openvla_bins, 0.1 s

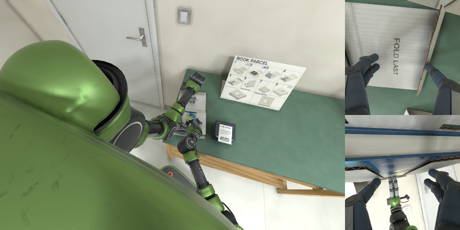R 110 37 855, -14 -50 85, -99 6 -12, 97, tips 0 -56 145, 12 62 145, -12 55 147. L 153 -146 974, 0 52 86, 15 -85 51, 99, tips 0 59 146, 12 -58 147, -12 -57 147. Base. Camera 810, 0 -49 -87

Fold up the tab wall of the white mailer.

128 128 128 128 128 128 190 128 128 128 128 128 128 128 128 128 128 131 129 125 128 128 167 128 128 128 128 128 128 128 128 128 128 128 128
